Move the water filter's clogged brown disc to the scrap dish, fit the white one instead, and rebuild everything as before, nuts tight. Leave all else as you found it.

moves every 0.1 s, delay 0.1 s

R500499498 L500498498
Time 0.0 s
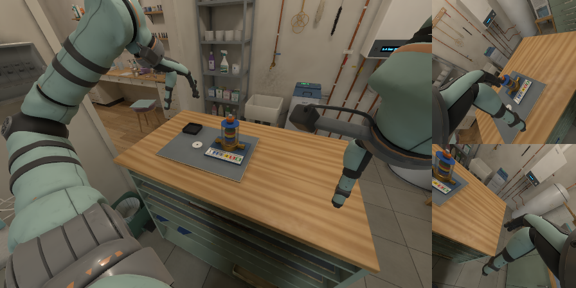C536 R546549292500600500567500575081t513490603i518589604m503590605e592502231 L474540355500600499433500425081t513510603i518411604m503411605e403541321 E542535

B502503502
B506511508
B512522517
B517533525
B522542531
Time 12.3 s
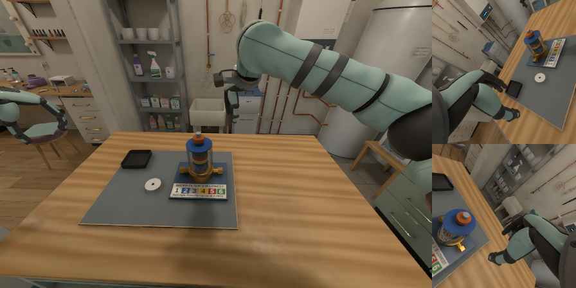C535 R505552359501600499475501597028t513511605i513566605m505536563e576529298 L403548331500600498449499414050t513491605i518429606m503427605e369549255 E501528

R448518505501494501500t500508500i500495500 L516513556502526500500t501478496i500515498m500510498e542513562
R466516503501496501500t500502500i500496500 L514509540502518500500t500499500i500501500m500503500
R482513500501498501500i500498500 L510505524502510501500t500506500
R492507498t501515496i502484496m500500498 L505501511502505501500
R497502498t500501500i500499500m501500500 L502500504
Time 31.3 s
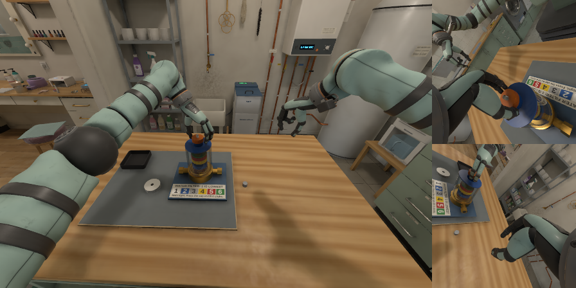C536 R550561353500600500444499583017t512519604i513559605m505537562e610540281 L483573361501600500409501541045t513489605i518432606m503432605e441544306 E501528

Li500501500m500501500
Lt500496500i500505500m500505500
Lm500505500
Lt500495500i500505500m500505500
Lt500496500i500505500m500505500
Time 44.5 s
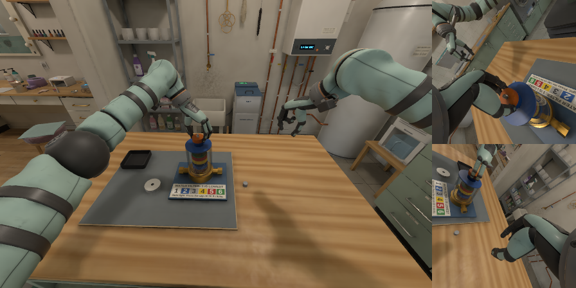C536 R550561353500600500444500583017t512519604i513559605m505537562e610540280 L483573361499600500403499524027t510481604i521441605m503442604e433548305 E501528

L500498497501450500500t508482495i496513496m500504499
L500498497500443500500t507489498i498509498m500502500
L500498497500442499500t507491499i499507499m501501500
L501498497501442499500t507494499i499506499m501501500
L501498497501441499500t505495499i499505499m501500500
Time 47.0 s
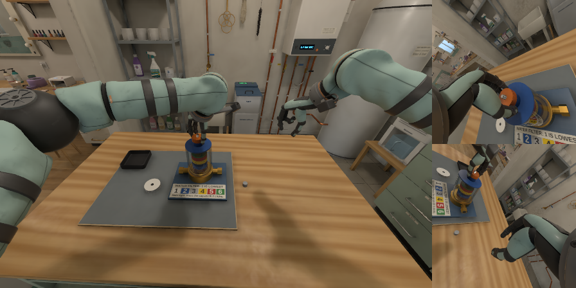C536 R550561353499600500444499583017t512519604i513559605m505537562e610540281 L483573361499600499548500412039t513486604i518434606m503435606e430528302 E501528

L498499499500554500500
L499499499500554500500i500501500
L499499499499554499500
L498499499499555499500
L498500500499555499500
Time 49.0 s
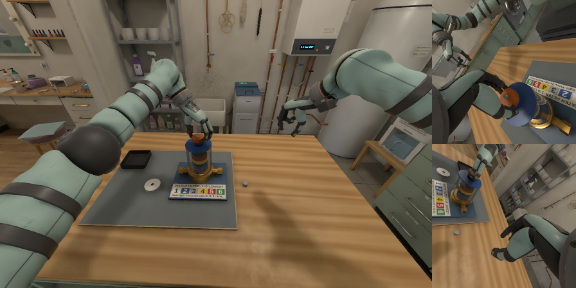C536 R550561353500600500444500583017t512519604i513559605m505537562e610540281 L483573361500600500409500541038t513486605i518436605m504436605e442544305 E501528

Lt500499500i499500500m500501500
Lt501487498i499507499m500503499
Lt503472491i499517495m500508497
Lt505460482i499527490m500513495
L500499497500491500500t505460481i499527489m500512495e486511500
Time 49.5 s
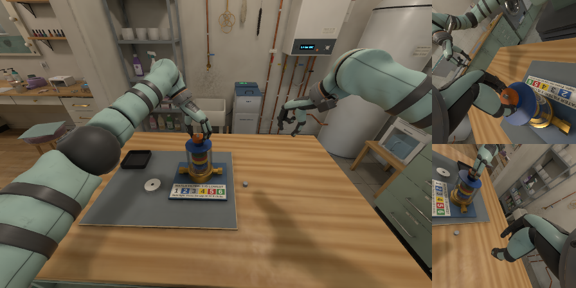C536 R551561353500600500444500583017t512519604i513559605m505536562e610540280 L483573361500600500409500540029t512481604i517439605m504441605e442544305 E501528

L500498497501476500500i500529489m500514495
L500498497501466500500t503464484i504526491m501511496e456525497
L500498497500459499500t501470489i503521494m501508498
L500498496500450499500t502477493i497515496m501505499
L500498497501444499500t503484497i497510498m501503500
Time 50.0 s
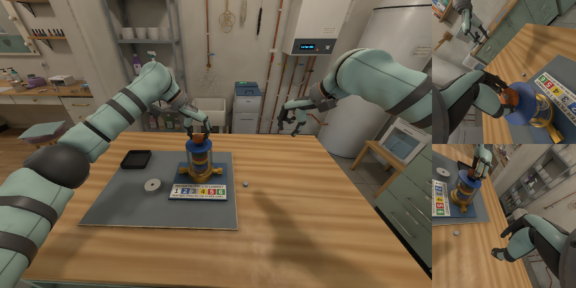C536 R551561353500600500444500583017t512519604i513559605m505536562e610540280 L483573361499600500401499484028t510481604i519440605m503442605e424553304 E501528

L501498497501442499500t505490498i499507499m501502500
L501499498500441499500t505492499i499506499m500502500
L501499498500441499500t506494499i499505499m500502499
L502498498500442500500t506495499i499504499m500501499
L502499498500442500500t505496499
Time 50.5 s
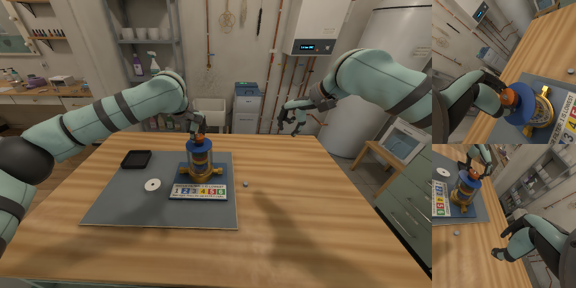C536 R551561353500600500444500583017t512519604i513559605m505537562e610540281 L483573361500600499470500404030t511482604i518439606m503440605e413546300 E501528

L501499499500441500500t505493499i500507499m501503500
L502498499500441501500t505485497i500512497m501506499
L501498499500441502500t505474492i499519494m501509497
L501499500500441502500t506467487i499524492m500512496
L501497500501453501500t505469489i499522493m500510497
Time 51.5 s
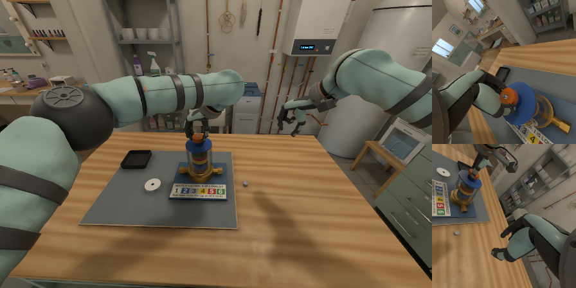C535 R551561353500600500444500583017t512519604i513559605m505537562e610540281 L483573361500600500591500458029t512481604i517439605m503441605e448526302 E501528

L500498500500503500500t499499500i500501500m500501500
L500498500500508500500t499500500i500500499m500499500
L500498500500515500500t499501500i500499500m500499500
L500498499499527500500t500501500i500498500m500498500
L499498498499542500500t500502500i500498500m500498500
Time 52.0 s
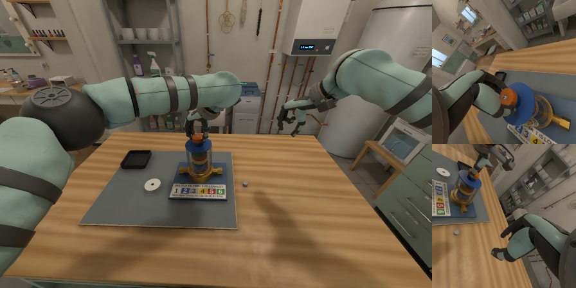C536 R550561353500600500444500583017t512519604i513559605m505537562e610540281 L483573361500600500582500443033t511483604i517437605m502438606e444526302 E501528

L499498498500551500500t501508500i500493500m501493500
L499498499500554500500t501506500m501494499
L499498499500554500500i500496500m501496499
L498498499500554500500t501501500i500501500m500499500
L498499499500554500500m500501500
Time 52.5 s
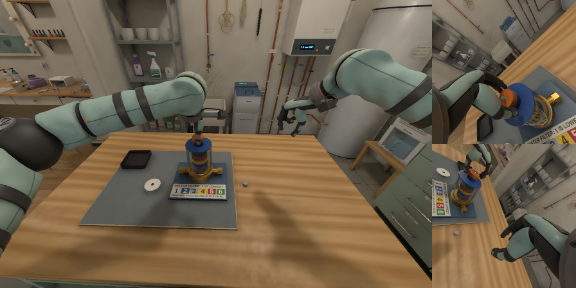C536 R551561353500600500444499583017t512519604i513559605m505537562e610540281 L483573361499600500498500400046t512489604i517430606m503431605e420538302 E501528

L498500499500554499500
L499499499499554499500
L499499499499554500500
L499500499499555500500
L500500499500555500500
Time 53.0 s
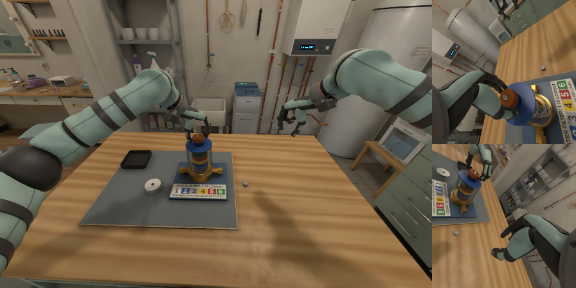C536 R551561353500600500444500583017t512519604i513559605m505536562e610540281 L483573361499600500413499450045t513489605i517432606m503432605e413551301 E501528

L501499499500552500500
L501499498500545500500
L500498498500539501500
L499498498501529501500
L499499497501514501500
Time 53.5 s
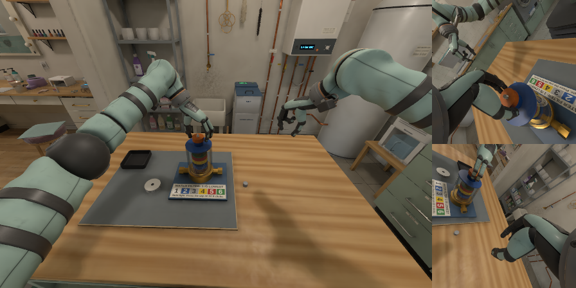C536 R550561353500600500444500583017t512519604i513559605m505537562e610540280 L483573361501600499406501534045t513489605i517432606m503432605e436548305 E501528

hold
hold
L498498497
hold
Lt500497500i500503500m500503500
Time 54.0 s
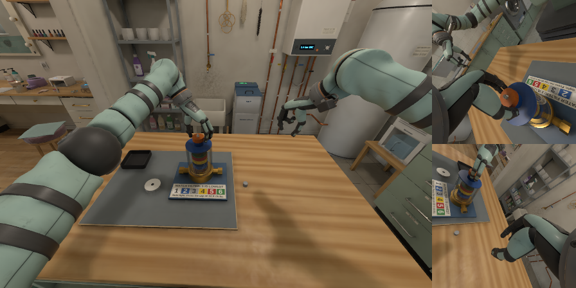C536 R551561353500600500444500583017t512519604i513559605m505536562e610540281 L483573361500600500409500541045t513489605i517432606m503432605e443544306 E501528

Lt500495500i500505500m500505500
Li500505500m500505500
Lt500496500i500506500m500505500
Lt500499500i500501500m501500500
Lt501486497i500509498m500503499
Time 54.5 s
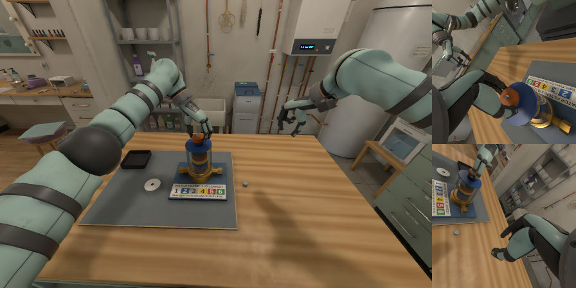C536 R550561353500600500444500583017t512519604i513559605m505536562e610540281 L483573361500600500409500540035t513485605i517437606m503438605e442544305 E501528

Lt503471491i500519494m500508497
Lt502473492i500518495
L500499497500497500500t502472491i499519494
L500499497500484500500t503468488i499522493m500507498e476518501
L500498497500470500500m500508498
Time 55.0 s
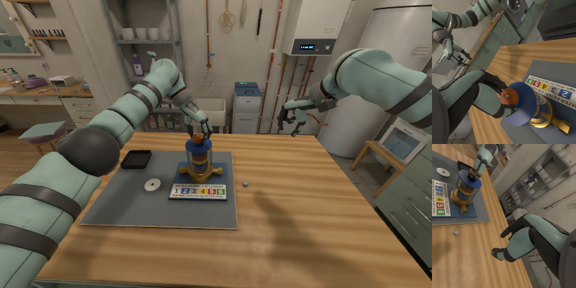C536 R550561353500600500444500583017t512519604i513559605m505537562e610540281 L483573361499600500407499536030t513483604i518439605m503441604e441545306 E501528

L499498497501462499500t504466486i498522492
L500498498501454499500
L500498498500449499500t505471489i498519494m501507498
L501498498500447499500t504476492i500516495m501505498
L501498499500446499500t503483496i500512498m501503499
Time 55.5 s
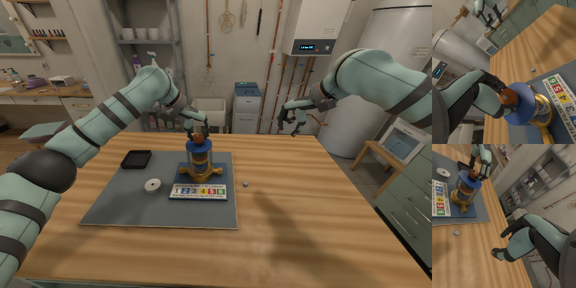C536 R551561353500600500444500583017t512519604i513559605m505537562e610540281 L483573361499600500411499454029t512482604i517439605m503440604e418554303 E501528

L501498498501446499500t503488498i499508499m500501500e494485498
L501498498501446499500t503491499i499506499
L501498499500445500500
L501498499500445500500t504486497i499511497m501504499
L501498499500445500500t504478494i499516496m501506498
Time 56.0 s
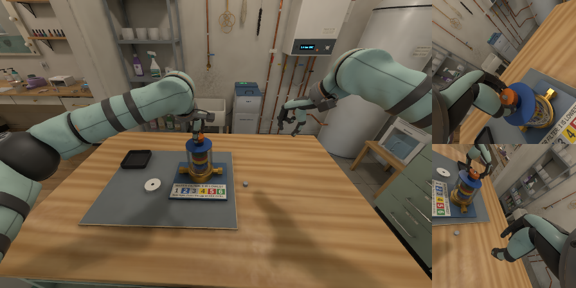C536 R551561353500600500444500583017t512519604i513559605m505537562e610540281 L483573361500600500494500400031t512482604i518438605m503439605e416544302 E501528

L501498499500445501500t505473490i499519494m501508497
L500498499500445501500t505469488i499521493m500509497e554468501
L500498499500445501500
L499499498499445502500t505468487i499524492m500513496e565480493
L499498499500451501500t504470489m501512497e564490491
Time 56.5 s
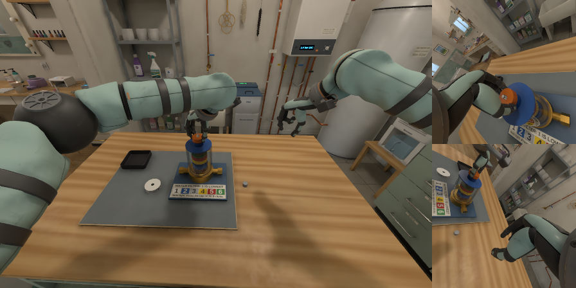C535 R550561353500600500444500583017t512519604i513559605m505537562e610540281 L483573361500600499584499445029t513480604i518439605m503440604e440528303 E501528

L499496499501471500500t502473490i499521494m501510497
L499495498t502478493i500517496m501508498
L499494498t502484496i500513497m501506498
L499493498t501488498i500510498m501505499
Lt501491498i499508498m501504499
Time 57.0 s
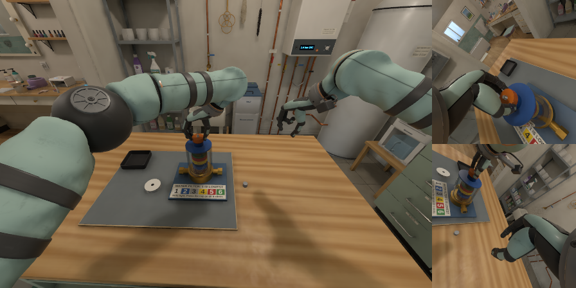C535 R550562353500600500444500583017t512519604i513559605m505536562e610540281 L483573361500600500598500478030t513482604i518439605m503440605e456525300 E501528

Lt501493499i499506499m500503500
L500494497t501495499i499505499m500502499
L500495497500500500500t501491498i500508498m500504498
Lt501486497i500511498m501507498
Lt501480494i499515496m501509497
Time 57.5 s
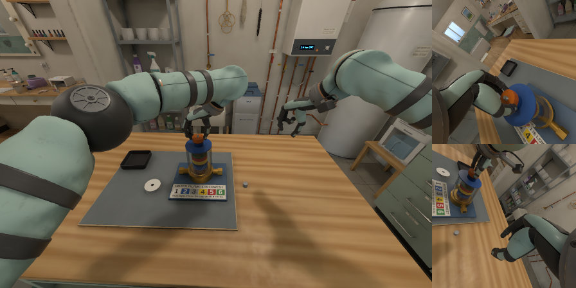C536 R551562353500600500444500583017t512519604i513559605m505536562e610540280 L483572361500600500598500478030t514481604i518439605m504439605e456525299 E501528

Lt501484496i499512497m500507498
L499499497500502500500t500496499i500503499m500502499
L499502497500506500500t500501500i500499500m500499500
L499502497500513500500t500502500i500498500m500498500
L499501498500522500500t499503500i500498500m500498500
L499501499499537500500t499503500i500498500m500497500
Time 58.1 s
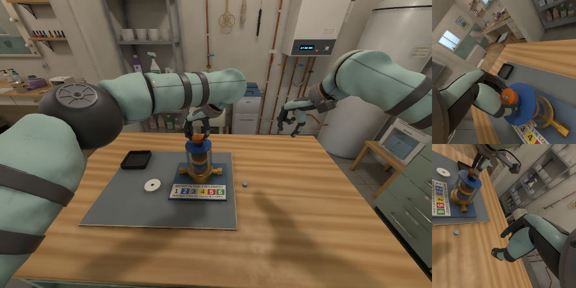C535 R550562353500600500444499583017t512519604i513559605m505536562e610540281 L483573361500600500593500464034t514483604i518437605m503438605e452524300 E501528

L499499499499548500500t499506500i500495500m500495500
L499498498500552499500t499505500i500496500m500495500
L498498498500553499500m500497500
L498498498500554499500m500499500
L499498499500554500500
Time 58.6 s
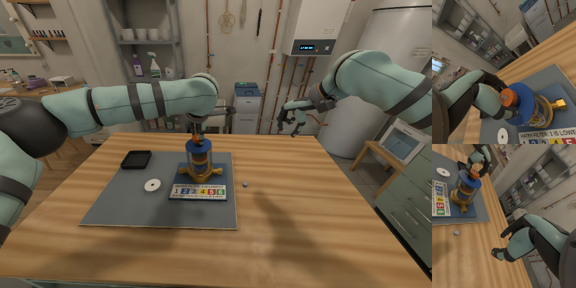C535 R550562353500600500444499583017t512519604i513559605m505536562e610540281 L483573361500600500526500404045t513489604i518432605m503432605e426530302 E501528

L499499499500553500500
L499500499499553500500
L499500499499553500500
L499500499499553499500
L499499500499554499500
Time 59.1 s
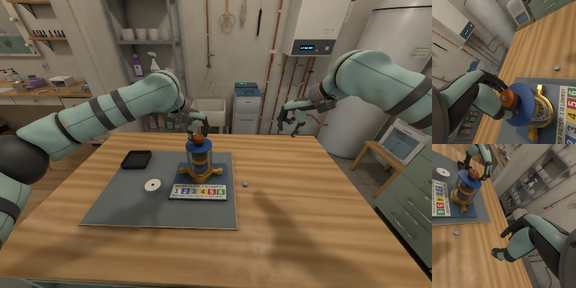C535 R551562353500600500444500583017t512519604i513559605m505537562e610540281 L483573361499600500432499427045t513489604i518432605m503432605e411545300 E501528

L499499499500549500500
L500499498500529499500
hold
hold
L499499498501500501500
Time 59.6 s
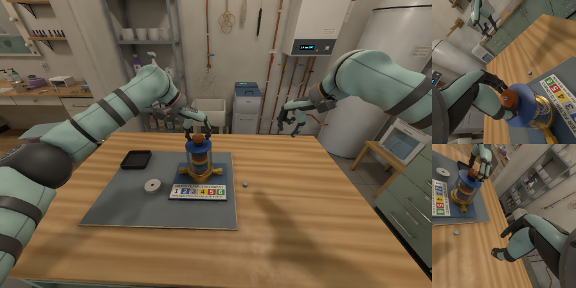C535 R550562353500600500444500583017t512519604i513559605m505537562e610540281 L483573361501600500403501475045t513489604i518432605m503432605e417551302 E501528

L499499499
L500499499500500500500
Lt500496500i500503500m500503500
Lt500495500i500505500m500505500
Lt500495500i500505500m500505500
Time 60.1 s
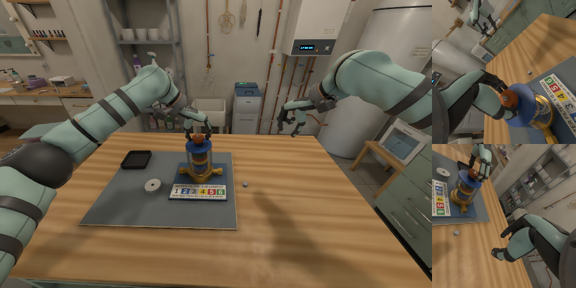C535 R551562353500600500444500583017t512519604i513559605m505537562e610540281 L483573361500600500403500475042t513488604i518434605m503433605e418551302 E501528

Lt500496500i500505500m500505500
Lt499500500i500501500m500501500
Lt501487498i500508498m500503499
Lt503471491i499518494m500508497
Lt505457480i499527489m500514495
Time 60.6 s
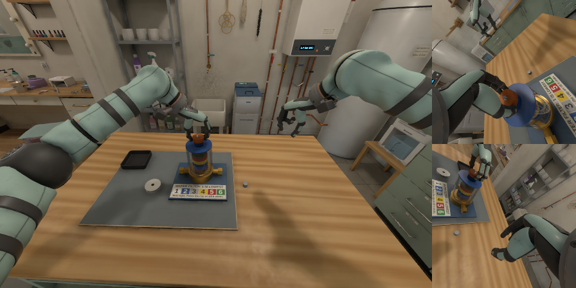C535 R551562353500600500444500583017t512519604i513559605m505537562e610540281 L483573361500600500403500475032t513484604i518440605m503439605e418551303 E501528

L500498499500494500500t506456477i499528488m501513495
L500498499500472500500t506455476i499531487m501515495
L500498499500452500500t505458479i499529488m501514495
L500498499500444500500t504464484i499524491m500512496
L500498499500442500500t505470489i497519494m500509497
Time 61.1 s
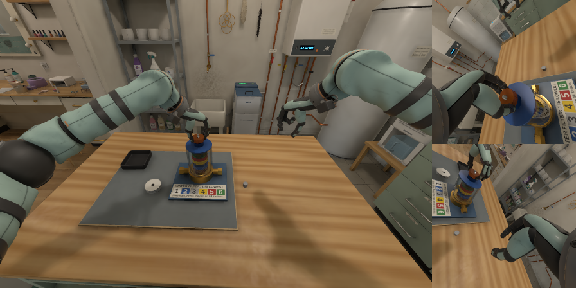C535 R551562353500600500444500583017t512519604i513559605m505536562e610540281 L483573361499600500427499432028t511481604i520441605m504441604e412548301 E501528

L500498499501441500500t506478493i496514496m500507498
L501498499501441500500t505486497i497509498m501504499
L500498499500441500500t503490498i499507499m501503500
L500499499500441500500t501493499i499506499m501501500
L500499499501441500500t501494499i499505499
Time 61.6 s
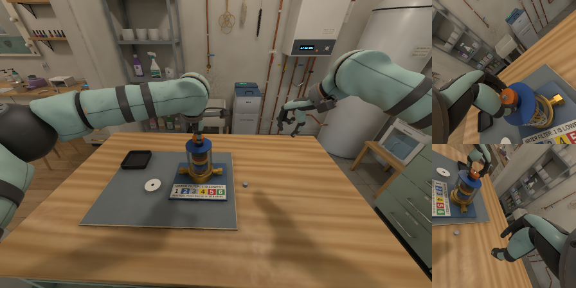C535 R551562353500600500444500583017t512519604i513559605m505536562e610540281 L483573361500600499530499404030t513483604i518440605m503440605e422532301 E501528

L500498499501447501500t501491499i499507499
L500497498500469501500t501484496i499511497m500504499
L499496498500490500500t502474492i499517495m500508498
L499495498t503470490i499520494m500510497
L499495498i499521493m501510497
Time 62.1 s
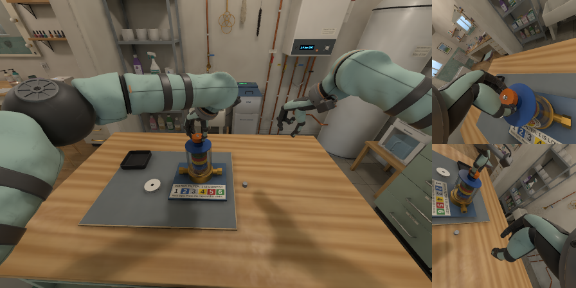C535 R550562353500600500444500583017t512519604i513559605m505537562e609540281 L482572361500600501579500439029t513482604i517440605m503440605e441523301 E501528

L499496498t503473491i500520494m501509497
Lt503476493i500517496m501508498
Lt502481495i500513497m501506499
Lt502486497i499510498m501504499
Lt501489498i499508498m500503499
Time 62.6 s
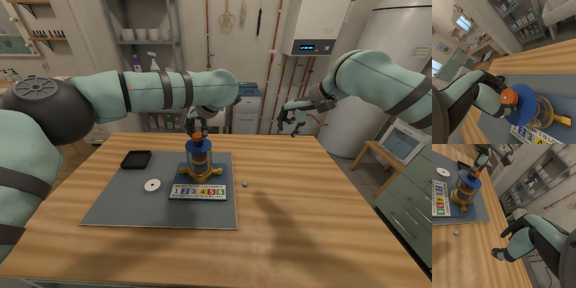C535 R550562353500600500444499583017t512519604i513559605m505537562e610540281 L483571361500600500579500439029t513482604i518440606m503440605e442523301 E501528

Lt501492499i499506499
L499499499t501494499i499505499m500502499
L499498500t501494499i499504499m501501499
hold
Lt501489498i500508498m500503499
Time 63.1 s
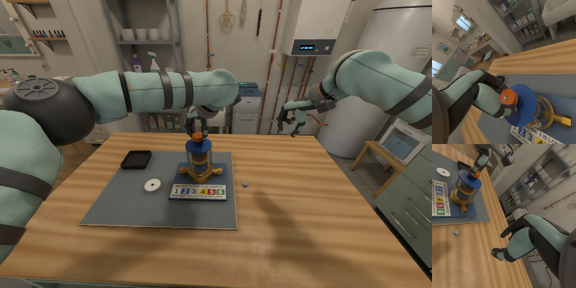C535 R550562353500600500444500583017t512519604i513559605m505536562e610540281 L483571362500600500579500439031t513483605i518440606m503440605e442523301 E501528

Lt501483496i500512497m500505499
Lt502475493i499516495m500508498
Rt500499501i500502501m500500501 L499499499t503474492i499517495
Rt500493502i501510502m499500511
Rt500482502i500520501m498514531
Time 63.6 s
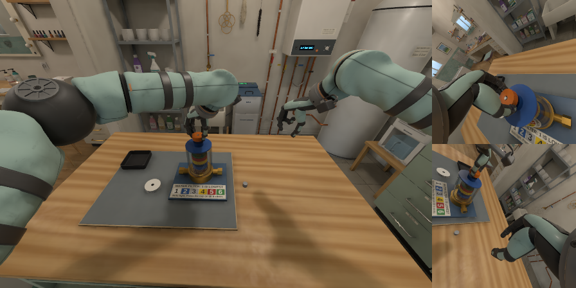C535 R550562353500600500444500583018t512518605i513561606m505536563e610540281 L483571362500600500579500439029t512482604i518441605m503441605e442523301 E501528

Rt500476499i503524499m497534539
Rt501479497i503519497m499546529
Ri504511498m500540512
Rm501524502
Rt500497499
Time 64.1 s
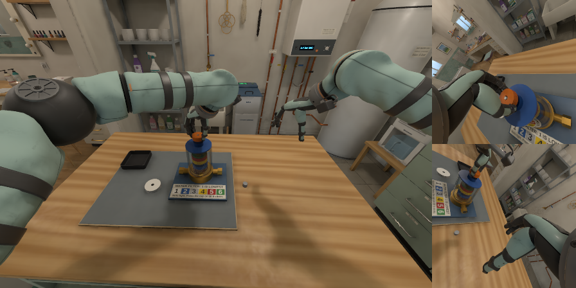C535 R550562353500600500444500583081t513491604i517589604m503583606e610540281 L483571362500600500579500439029t512482604i518441605m503441605e442523301 E501528

hold
Rt500506501i500498500m500498499 L499497499t503480495i499514497m501506498
Rt500512502i500492501m500492500 L498485499500501500500t502486497i499510498m501504499
R497498499t500516501i500489500m500488500 L495473499500503500500t502490498i499507498m501503499
R486498500500499500500t499513500m500488500 L479482496500510500500t501492499i500506499m501502500
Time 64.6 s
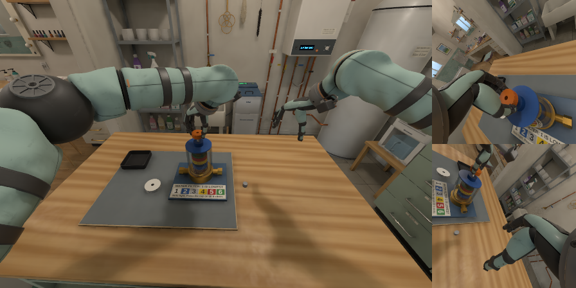C535 R550562353500600500444500583072t513498605i517580607m504584605e610540281 L482567362500600500578500438030t513483605i518441606m503441605e442522300 E501528

R471499502t500509500i501496498m500488500 L460501493500518500500t501493499i500505499
R453498505500497499500t500504500i501494499m500495500 L446520492499526499500t500491498i500507498
R440497506500496499500t500502500i500496500m500496500 L441533492499532499500t501488498i499508498m500503499
R435496507500495500500t500504500i500499500m500499500 L443539491500536500500t501487497i499509498m500504498
R436496507501495500500t500514498i500494500m500496499 L446541490500539500500t501482496i499512497m500505498
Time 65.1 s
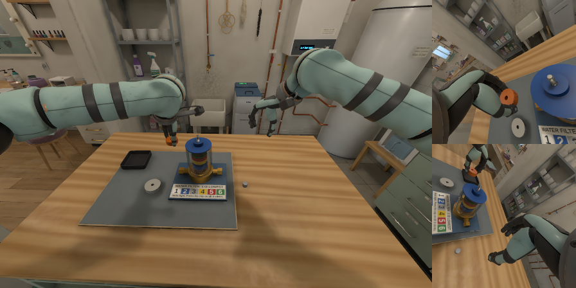C535 R528561356500600499440501580050t513509605i518571605m504571605e599539290 L459576358500600500543500410030t513483605i518440605m504441605e411528296 E501528

R437497506501495501500t500503500i500497500m500498500 L449542491500539500500t502478494i499514496m500506498
R437498505501495501500t500496500i500499500m500499500 L450543491500538500500t502476493i499516496m500507498
R439500506501495500500 L453545492500535500500
R443503506501496500500 L457544494500531500500t502478494
R458507504500497501500 L468536496500522500500t501480495i500514496m501506498
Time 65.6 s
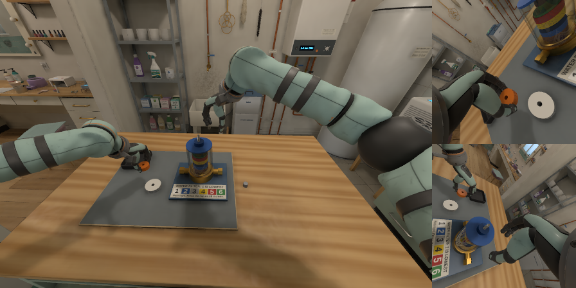C535 R494561360501600499433501574046t513510604i518569605m504569605e570537302 L431601354500600500474500403029t513482604i517440605m503441605e380546276 E501528

R476509503501498501500 L482525497500513500500t501484496i500512497m501505498
R491506501501499501500 L494513497500507501500t500487497i500509498m501504499
R498502499 L499504498500504501500t500489498i499508498m500503499
Lt500490498i499507498
R500499498 L501499499t501489498i499508498
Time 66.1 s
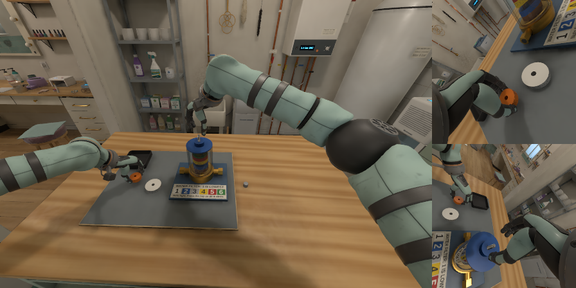C535 R483565361500600500431500572047t513509604i518569605m504569605e558539303 L423611353500600500456500410030t512483604i518440605m503441605e376552270 E501528

L500499499t501486497i500509498
Lt502481496i500513497m501505499
Lt502479494i500514496m501506498
hold
Lt501481495
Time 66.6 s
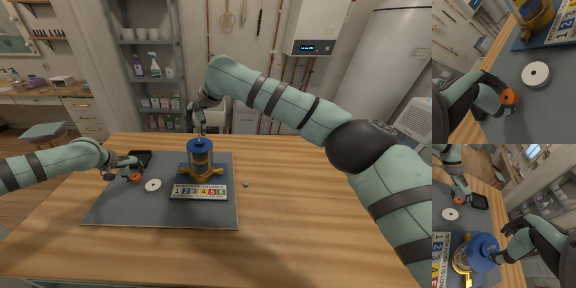C535 R483565361500600500431500572047t513509604i518569605m504569605e558539303 L423611353500600500456500410029t513482604i518440605m504441605e376552270 E501528

R501498499 Lt501482496i499513497
L502498499t501483496
L503498499t502484496i499511497m500505498
L503498499t502485497i499510498m500504499
Lt502487497i499509498
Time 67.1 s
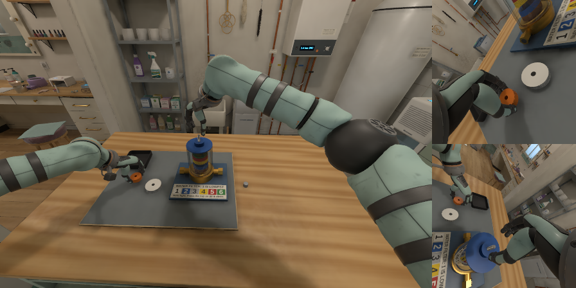C535 R483565362500600500431500572047t513509604i518569605m504569605e557539303 L424611353500600500456500410029t512483604i518441605m504441605e376552271 E501528

hold
hold
R501512498 L501508499t501485497i499511497
R501525498 L501517499t501482496i499513497m500505499
R502527499 L501513499t502481495m500506498
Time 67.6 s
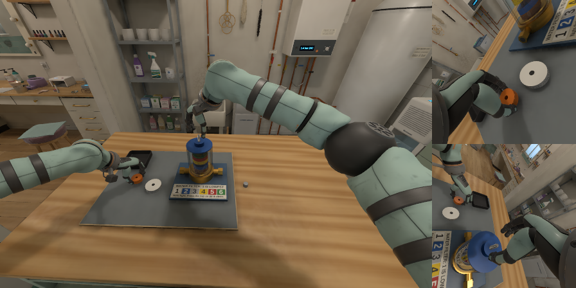C535 R483569361500600500431500572047t513509604i518569605m504569605e558541303 L424614353500600500456500410030t513483604i518441605m503441605e377553271 E501528

R502522499
R501512498 Lt501484497i499510498m501504499
Lt501485497
Li499510498
Lt501487498i499509498m500503499
Lt501488498i499508498
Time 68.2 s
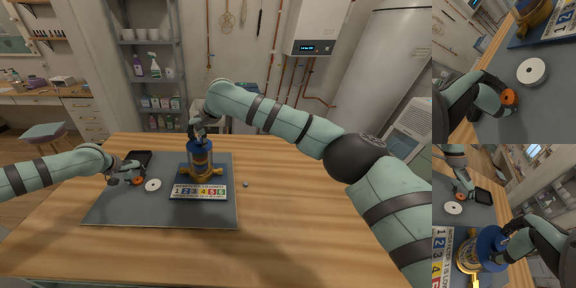C535 R483577362500600500431500572047t513509604i518569605m504569605e559546304 L424616353500600500456500410030t513483605i518441605m503441605e377554271 E501528

Lt501489498i499507498
R502498499 Lt501490498
R502498498 Lt501489498
R502498498 Lt501485497i500510498m501504499
Lt502479495i500514497m501506498
Lt502478494i499515496
hold
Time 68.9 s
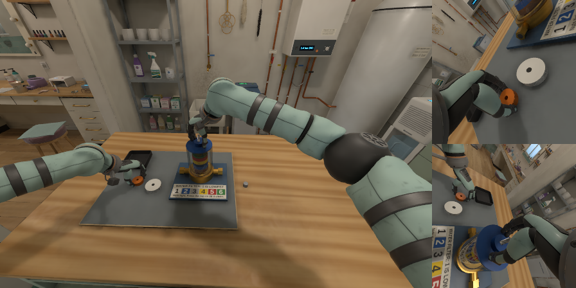C535 R483577361500600500431500572047t513509604i518569605m504569605e560546304 L424616353500600500456500410030t513483605i518441605m504441605e377554272 E501528

Rt500506500i500494500m500495500 Lt501489498i499507498m500503499
Rt500511500i500489500m500489500 Lt500501500i501500500m499500500
Rt500512500i500488500m500488500 Li500499500m500499500
Rt500502500i500497500m500498500 Lt500502500i500499500m500498500
Rt500505499i500497499m500500499 L501500498t500502500i500498500m501498500
Rt501513497i500493498m500498499 Lt500503500i500497500m500497500
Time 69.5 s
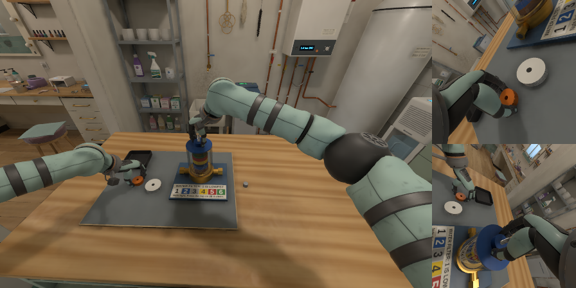C535 R483577361500600500431500572030t513517605i518560606m504560606e560546304 L424616353500600500456500410032t513484604i518439605m503439605e377554271 E501528

Rt502519494i499488496m500495498 Lt500509500i500490500m500492500
Rt501512497i499493498m500497499 Lt500510500i500489500
Rt501513497i499491498m500495499 Lt500510500i500489500m500494500
Lt501507500i500492500m500496500
hold
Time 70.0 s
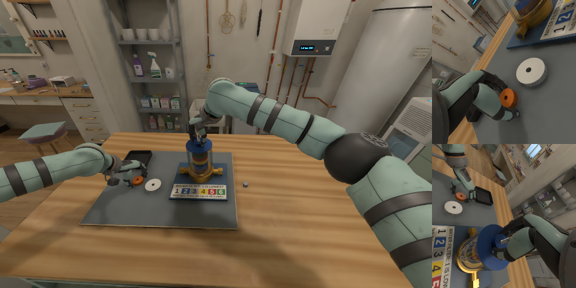C535 R483577361500600500431500572027t513519604i518559605m504560605e560546304 L424616353500600500456500410049t512492604i518430605m504432605e377554271 E501528

Li499497500
R501491499 Lt500497500i500501500m500500501
R501477499 Lt500487500i500508500m500503500
R501463499 Lt501479498i500513499m500506499
R501454499t501516496i500490498 Lt501477497i499514499m500506499
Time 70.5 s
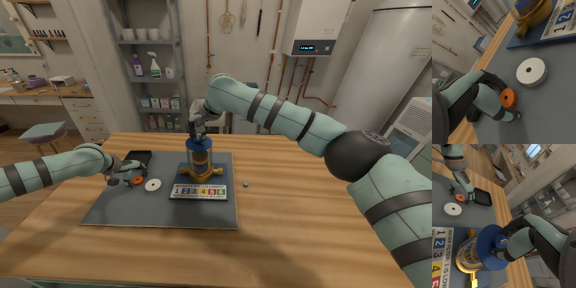C535 R483573361500600500431500572027t513519604i517558605m503559605e559544303 L424616353500600500456500410051t513493605i518429605m504431605e377554271 E501528

R501449499t501517496 Lt501484497i500509499m500503499
R501447499m500495499 Lt500492499i500507499m500507500
R501447499t501518495i499488497m500494498 L501492499t500496500i500505500m500505500
R501448498t501519495i499487496m500493498 L503480499500502500500t500499500i500503500m500504500
R507454500 L510467500500507500500t500502500i500499500m500500501
